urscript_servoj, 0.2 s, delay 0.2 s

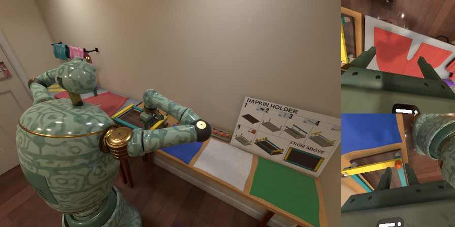R joints 111 58 -76 139 140 -108 31, 380 -178 121, 2 18 -98, -100 6 -1, 36. L joints 125 74 -81 118 164 -143 104, 432 355 190, 0 0 -100, 0 100 0, 110. Torso joints 172. Base. Camera -167 -610 687, 73 39 -57, 47 -88 0
servoj([1.9432, 1.0175, -1.3287, 2.4293, 2.4451, -1.8904, 0.5365]) # right
rq_move(172) # right
servoj([2.1854, 1.2883, -1.4183, 2.0546, 2.8636, -2.5005, 1.8154]) # left
rq_move(0) # left
set_torso([0.172])
set_base([0.000, 0.000, 0.0000])

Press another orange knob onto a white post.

servoj([1.9360, 1.0537, -1.3273, 2.3946, 2.4505, -1.9071, 0.5007]) # right
servoj([2.1861, 1.2873, -1.4187, 2.0549, 2.8641, -2.5006, 1.8169]) # left
